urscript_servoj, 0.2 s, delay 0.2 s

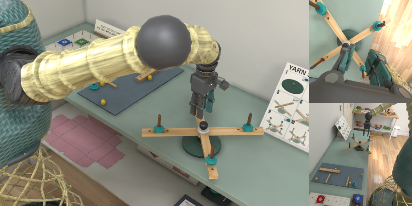R joints 155 54 10 121 -69 -59 -63, 589 -422 233, 0 -1 -100, -99 -16 0, 40. Torso joints 687. Base. Camera -237 -1224 1109, 49 63 -60, 80 -60 2
servoj([2.7110, 0.9389, 0.1735, 2.1126, -1.2034, -1.0322, -1.1010])
rq_move(163)
set_torso([0.687])
set_base([0.000, 0.000, 0.0000])

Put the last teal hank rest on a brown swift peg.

servoj([2.4955, 0.7790, 0.3732, 2.1162, -1.1881, -0.9304, -1.1192])
set_torso([0.686])
